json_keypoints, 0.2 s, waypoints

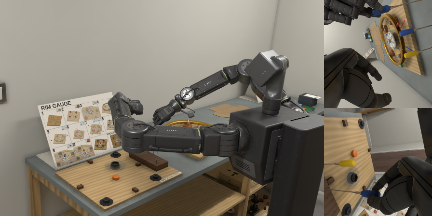R 520 180 201, 53 25 -81, -35 94 6, 2, tips 13 29 104, 14 49 105, 6 38 52, -8 36 47, -18 35 43. L 632 234 235, 80 -29 -53, 34 94 0, 15, tips 12 -20 104, 13 -58 105, 6 -36 62, -8 -34 55, -18 -33 50. Base. Camera -700 1078 787, 76 -57 -31, -59 -81 7
{"right": {"points": [456.7, 150.1, 297.8, 524.0, 170.1, 199.9, 516.5, 190.2, 201.2], "thumb": [13.0, 29.4, 103.7], "index": [13.5, 49.0, 105.1], "middle": [5.5, 38.0, 52.5], "ring": [-8.1, 35.8, 47.5], "little": [-18.3, 34.8, 42.9]}, "left": {"points": [536.3, 268.8, 298.4, 638.2, 250.1, 235.3, 626.2, 217.6, 235.2], "thumb": [12.4, -20.2, 104.4], "index": [12.9, -58.3, 105.1], "middle": [5.6, -36.5, 62.0], "ring": [-8.3, -33.6, 55.4], "little": [-17.5, -33.1, 50.2]}, "base": [0.0, 0.0, 0.000]}

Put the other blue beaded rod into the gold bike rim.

{"right": {"points": [480.4, 49.0, 300.9, 534.3, 70.5, 195.4, 533.1, 89.8, 200.6], "thumb": [14.4, 39.4, 100.7], "index": [15.1, 39.0, 101.6], "middle": [5.5, 38.0, 52.3], "ring": [-8.2, 35.1, 48.0], "little": [-17.8, 33.9, 43.7]}, "left": {"points": [482.9, 214.5, 291.5, 584.6, 195.7, 228.3, 572.7, 163.2, 228.2], "thumb": [12.6, -20.2, 104.4], "index": [12.8, -58.2, 105.1], "middle": [5.5, -36.6, 62.1], "little": [-17.3, -33.1, 50.4]}, "base": [-0.1, 0.0, 0.001]}
